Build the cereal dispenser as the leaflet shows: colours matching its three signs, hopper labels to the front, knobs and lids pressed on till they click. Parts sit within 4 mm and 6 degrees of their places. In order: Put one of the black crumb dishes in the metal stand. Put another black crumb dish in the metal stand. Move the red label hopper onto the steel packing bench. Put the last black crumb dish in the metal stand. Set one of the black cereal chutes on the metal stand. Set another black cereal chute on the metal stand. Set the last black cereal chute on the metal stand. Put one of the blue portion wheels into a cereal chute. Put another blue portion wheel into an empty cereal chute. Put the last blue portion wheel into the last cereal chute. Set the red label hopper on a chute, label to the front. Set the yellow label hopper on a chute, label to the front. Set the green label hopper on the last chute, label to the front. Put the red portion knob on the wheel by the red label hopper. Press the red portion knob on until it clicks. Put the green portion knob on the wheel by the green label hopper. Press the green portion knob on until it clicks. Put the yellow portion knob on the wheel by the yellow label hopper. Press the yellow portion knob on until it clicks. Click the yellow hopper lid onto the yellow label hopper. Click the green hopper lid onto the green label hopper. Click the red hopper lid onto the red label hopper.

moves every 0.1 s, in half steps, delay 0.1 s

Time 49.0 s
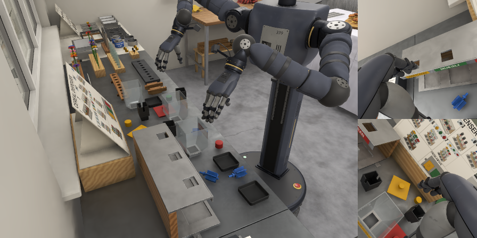C534 R482624554500600500428500431096t515488623i521606624m504606625r487607622l472604602e508556649 L522621448500600500572500569096t515512623i521394624m504394625r487393622l472396602e611605441

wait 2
Li501500500r500511501l500502501
Li502500500m501500500r500542494l502524507
Li502500500m502500500r502564467l506554496
Lr503552448l507561468
Lr502523455l504538454
Li501500500r501503476l502512463
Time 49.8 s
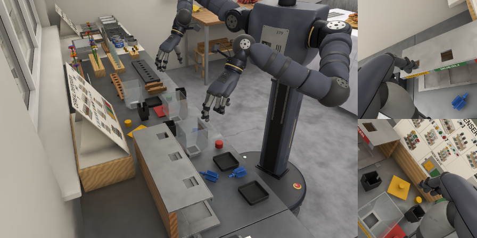C534 R482624554500600500428500431096t515488623i521606624m504606625r487607622l472604602e508556649 L522621448500600500572500569096t515512623i523394624m506394625r490460581l478458587e611605441

Ll500500483
Lt500499500i500502500m500501500r500500496l501500495
L513514494499502503500t500491501i500512501m500509500l500500498
L533538486498506505500t500489501i500515501m500512500
L557564475495510509500t500485501i500514501m500512500l500500499
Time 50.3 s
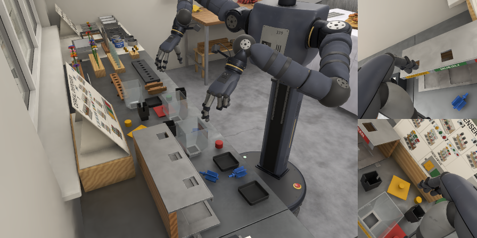C534 R482624554500600500428500431096t515488623i521606624m504606625r487607622l472604602e508556649 L524623447499600499573501568092t515507624i524402625m506399625r490460566l479461560e616607439

L573580466493514509500t500488500i500512500m500512500
L579588466494516511500t500487500i500511500m500512500
L579592466492516512500t500487500i500510500m500512500
L579594466492516512500t500487500i500512500m500512500
L577594466492518512500t500489500i500512500m500512500e632504517
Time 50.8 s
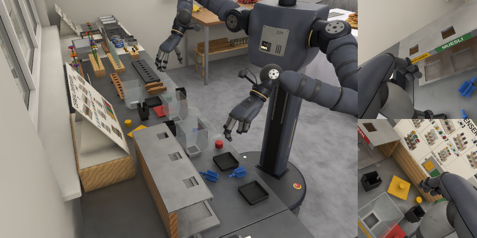C534 R482624554500600500428500431096t515488623i521606624m504606625r487607622l472604602e508556649 L543646438489599494581513557053t515487624i524421626m506418625r490460566l478461560e650618439

L575596467492518512500t500491500i500513500m500512500e621492522
L573598468493516514500t500491500i500506500m500512500
L565600469492516512500t500491500i500506500m500505500
L553598477492514512500t500497500m500505500
L535590485495510509500t500496500
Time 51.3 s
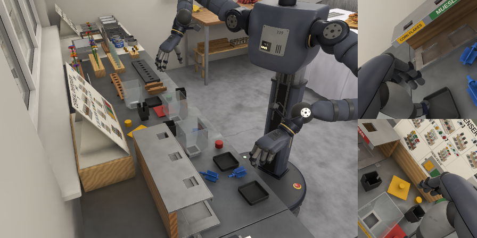C534 R482624554500600500428500431096t515488623i521606624m504606625r487607622l472604602e508556649 L562672429477597489587526543023t515473625i524435626m506434625r490460566l478461560e675617446

L516576493497506503500t500495499i500504499m500504499
L504548498t501484496i499508498m500508497r500500497l501499498
L500520500t500499500i500499500m501500500r500500501l501500500
Lr500500501
Ll500500501
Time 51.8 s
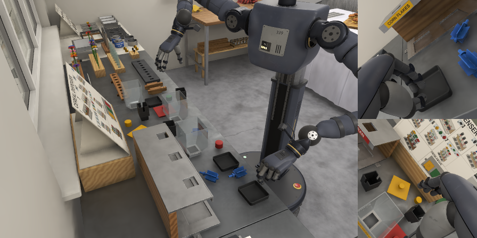C534 R482624554500600500428500431096t515488623i521606624m504606625r487607622l472604602e508556649 L565686427473596488587529539010t516464623i523440625m506439624r490460565l479461559e675621448

hold
hold
L498500501
L498498501
hold
hold
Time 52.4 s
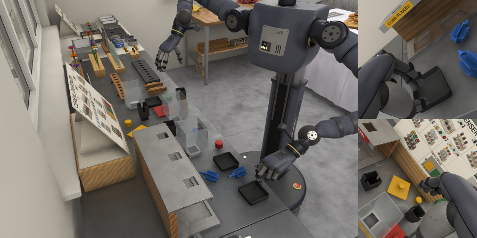C534 R482624554500600500428500431096t515488623i521606624m504606625r487607622l472604602e508556649 L565685428473596488587529539018t515469624i524437626m507436625r490460566l479461559e675622448

L500504500t500499500i500501500m500501500
L502528499t500495500i500505500m500505500
L502552499501498502500
L502550499t500495500i500506500m500505500
L500534500t500496500i500506500m500505500
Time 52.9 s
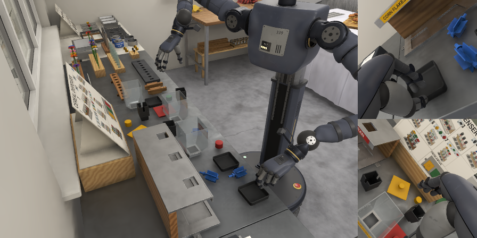C534 R482624554500600500428500431096t515488623i521606624m504606625r487607622l472604602e508556649 L565693428473596488587530540008t515465624i524442626m507441625r490460566l479461559e674627450

L502516499t500496500i500506500m500505500
Lt500496500i500506500m500505500
Lt500495500m500505500
L500500500t500497499i499503499m499502499
Lt501492496i498505497m499503497r500500498l500500498
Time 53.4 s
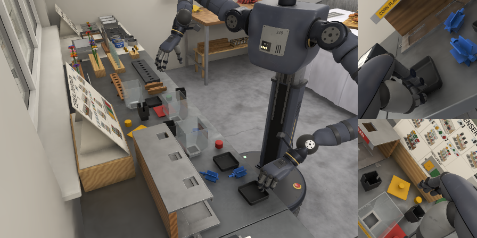C534 R482624554500600500428500431096t515488623i521606624m504606625r487607622l472604602e508556649 L565695427473595488587530540000t515462625i524447626m507446626r490460566l479461559e674628451

Lt501487494i498507496m499505496r500500497
Ll501500497
L500496500r500500497
L497478499t502488496i498506498r500500497l501499498
L489456496l501500498
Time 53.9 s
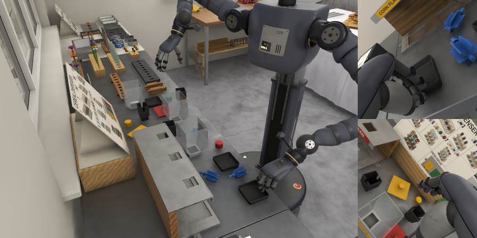C534 R482624554500600500428500431096t515488623i521606624m504606625r487607622l472604602e508556649 L565694427473596488587530540000t515460624i524447625m506446625r490460562l479460556e674627450

L460442489500502500500r500500497l500500498
L430442480499504498500e445480465
L406452474r500499497l500500498e419488463
L393466470501502497500e403500473
L388482468502504499500r500499498l500499498e392508482
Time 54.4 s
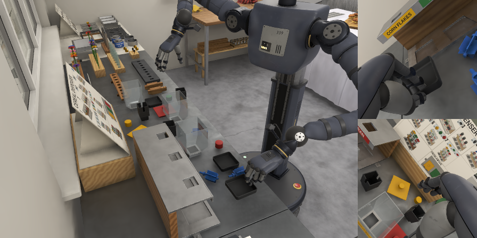C534 R482624554500600500428500431096t515488623i521606624m504606625r487607622l472604602e508556649 L546681422474596489588528538000t515460624i523447626m506446625r490459558l479460553e658623443

L389498466500504500500e389506490
L400518465
L412532469t501489496r500499499l500499499
L432538473500500500500
L449532479
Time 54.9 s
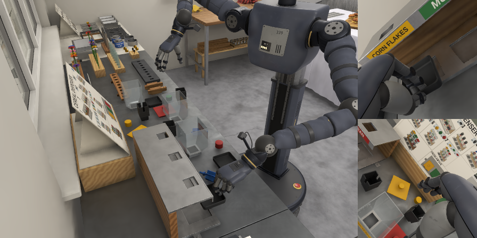C534 R482624554500600500428500431096t515488623i521606624m504606625r487607622l472604602e508556649 L520686414474596490589528536000t515460624i523447626m506446625r490458557l478459551e630625443

L473518488r499499499
L491506495
hold
hold
hold
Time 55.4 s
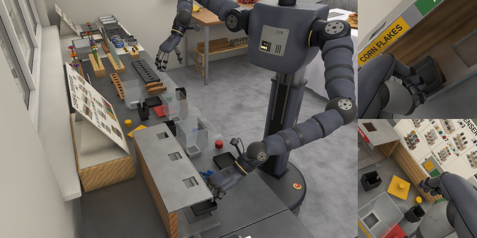C534 R482624554500600500428500431096t515488623i521606624m504606625r487607622l472604602e508556649 L517688412474596490589528536000t515460624i523447626m506446625r490458556l478459551e625625444

hold
L503502501
hold
hold
hold
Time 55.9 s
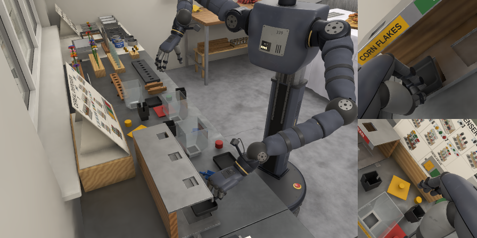C534 R482624554500600500428500431096t515488623i521606624m504606625r487607622l472604602e508556649 L517688412474596490589528537000t515460624i523447626m506446625r490458556l478459551e625626444

L490506498499498503500
L482510495497498503500
L478512494495496504500
L480510494496496506500
L482512495
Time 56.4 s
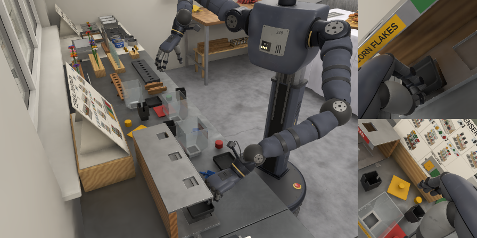C534 R482624554500600500428500431096t515488623i521606624m504606625r487607622l472604602e508556649 L513691411471595487587532538000t515460624i523447626m506446625r490458556l478459551e621628447

L484510494
L491510495
L497508499
L502508499
L501506502
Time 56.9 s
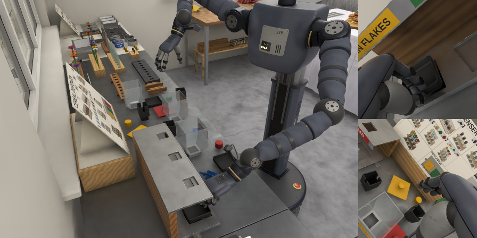C534 R482624554500600500428500431096t515488623i521606624m504606625r487607622l472604602e508556649 L511694410471595487587532538000t515460624i523447626m506446625r490458556l478459551e617629448

hold
L500502500
hold
hold
L500500500t501495499i499504499m500503499
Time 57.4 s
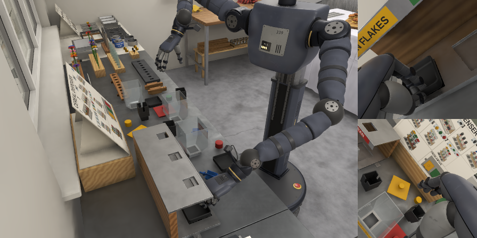C534 R482624554500600500428500431096t515488623i521606624m504606625r487607622l472604602e508556649 L511694410471595487587532538000t515460624i523447626m506446625r490458556l478459551e617629448

Lt500501500i500501500m500501500
Lt500502500i500499500m500499500
Lt500503500i500497500m500497500
Lt500504500i500496499m500496499
L503496501t500508500i500490499m500493499r500501502l500501501
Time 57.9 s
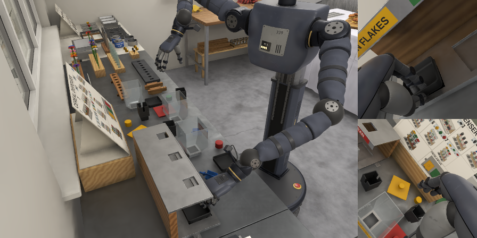C534 R482624554500600500428500431096t515488623i521606624m504606625r487607622l472604602e508556649 L511694410471595487587532538004t515462623i523444626m507443625r490458556l478459551e617629448

L516476506t500510501i500492500m500494500r501503503l500501504
L533454516t500509501r500501506l500501503
L556442539t500502501r500501504l501501505
L570442565502500499500r500500503e601500482
L571450589r500500502l500500503
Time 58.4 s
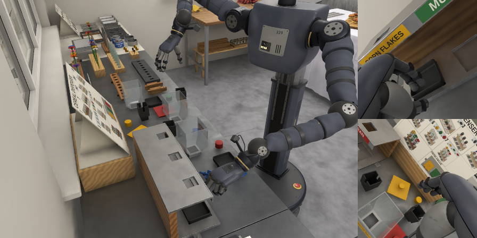C534 R482624554500600500428500431096t515488623i521606624m504606625r487607622l472604602e508556649 L522683418471595487587532538020t515471625i524436626m507437625r490460562l478460557e635630445

L563462605501502497500r500500502l500500502
L556474618r500500502
L551480622r500500502
L550490624503502497500r500500502l501500501
L549498623e531522521
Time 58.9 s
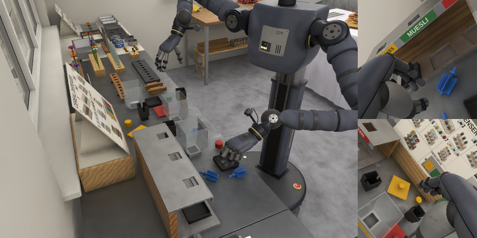C534 R482624554500600500428500431096t515488623i521606624m504606625r487607622l472604602e508556649 L537675448472595487587531538019t515470625i524436626m507437625r490460565l478460559e652635448

L547512617r500500501e525528526
L539528605501502497500
L523546568
L511554530
L503538507
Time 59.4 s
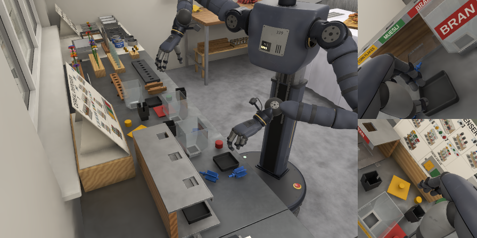C534 R482624554500600500428500431096t515488623i521606624m504606625r487607622l472604602e508556649 L546683470473596488588530537019t515470625i524436626m507437625r490460566l479460559e656643456

L500516500
L500502500
hold
hold
hold
L499526498t500494500i500506500m500504501
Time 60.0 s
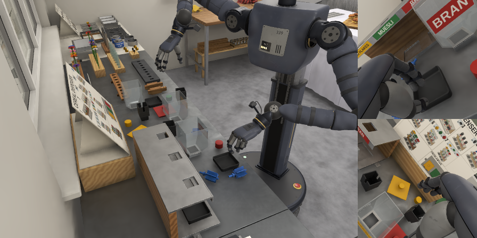C534 R482624554500600500428500431096t515488623i521606624m504606625r487607622l472604602e508556649 L546685470473596488588529537019t515470625i524436626m507437625r490460566l479460559e657643457

L501550497501502502500
L502550499t500494500i500506500m500505500
L500534500t500494499i500507499m500506499
L500516500t500494500i500506500m500506500
L500506500t500495500i500506500m500505500
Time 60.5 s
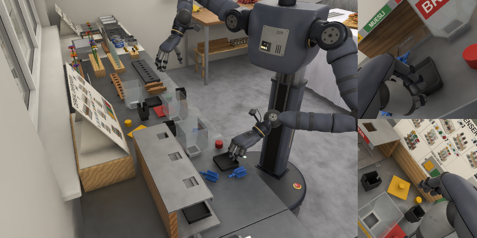C534 R482624554500600500428500431096t515488623i521606624m504606625r487607622l472604602e508556649 L546695470472595489588530536002t515462625i524445626m507445625r490460566l479460559e658646460

Lt500499500i500501500m500501500
Lt501495497i499503498m499502498r500500499
Lt501490496i498505497m499504497r500500497l500500498
L500500500t502487495i498506497m499506497
Lr500500497l501500497
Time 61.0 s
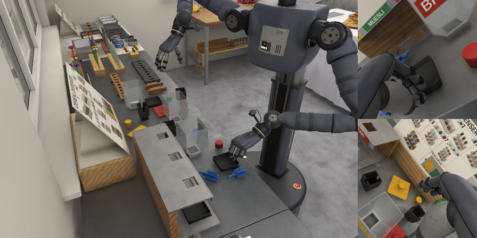C534 R482624554500600500428500431096t515488623i521606624m504606625r487607622l472604602e508556649 L546695470472595489588530536000t515460624i523446625m506446625r490460563l479460558e658646460

L500494500i499506498r500500497
L497474499l501500498e493486484
L489452496r500500497l500500498e485480476
L467436484e469480474
L445434469t501489496r500499497l500500498
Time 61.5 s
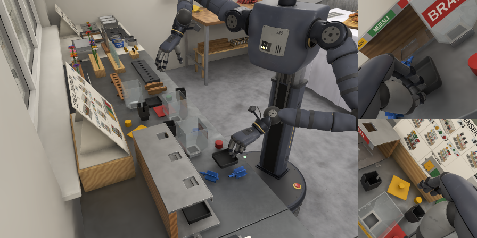C534 R482624554500600500428500431096t515488623i521606624m504606625r487607622l472604602e508556649 L543687468472595489588530536000t515460624i524446625m506446625r490460560l479460554e654643456

L423448448499502498500
L411470430r500499498l500499498
L403490422502500499500
L404508424504498498500e415482489
L413524440r499499499l500499499e417486499
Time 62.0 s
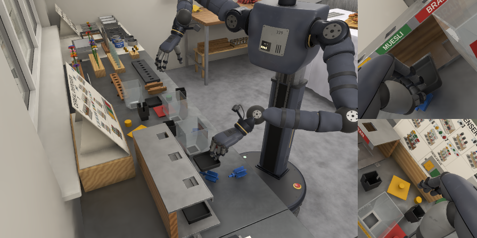C534 R482624554500600500428500431096t515488623i521606624m504606625r487607622l472604602e508556649 L519680451474596490589528536000t515460624i524447625m506446625r490459557l479459552e633638451

L424534457
L437536471
L450532480r500498499
L473520488498500501500
L492508497
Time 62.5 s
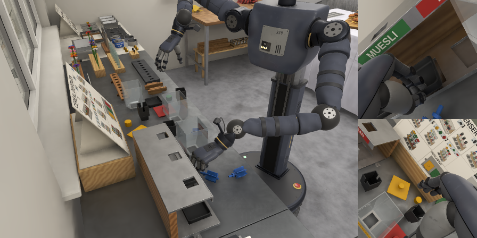C534 R482624554500600500428500431096t515488623i521606624m504606625r487607622l472604602e508556649 L504688443475596490589527536000t515460624i524447625m506446625r490457556l478458551e618637454

hold
hold
L487512495495498504500
L472520490494496507500
L471520493496496506500
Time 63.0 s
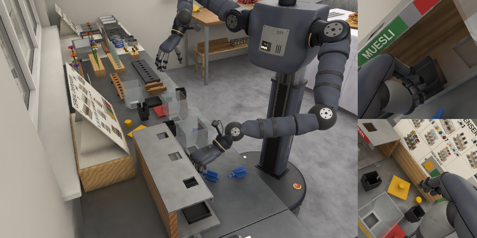C534 R482624554500600500428500431096t515488623i521606624m504606625r487607622l472604602e508556649 L501690442472595487588531537000t515460624i524447625m506446625r490457556l478458551e615639457

L480514494
L492512497
L499508498
L502508499
L500508500
